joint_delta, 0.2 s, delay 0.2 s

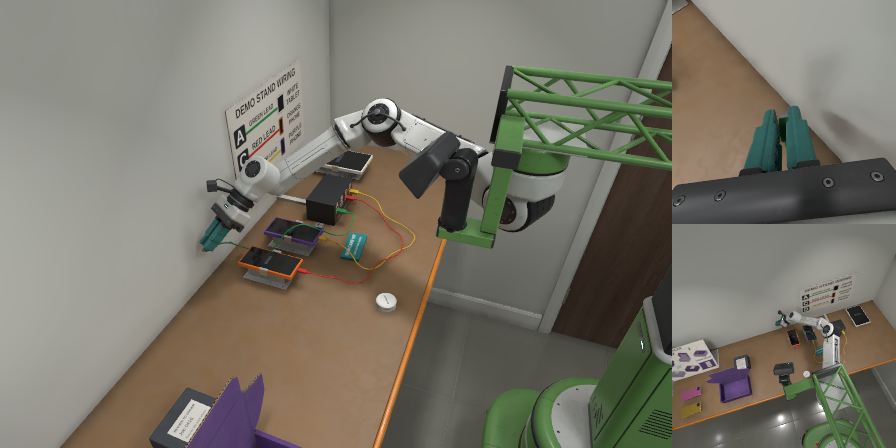R joints 30 102 -131 72 0 23 -79, 1035 137 982, 42 63 -65, 84 -55 0, 12. Torso joints 393. Base. Camera 408 880 1740, 28 -74 -61, -94 -34 -1

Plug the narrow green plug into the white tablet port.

R619522544557483503503488 B500500500
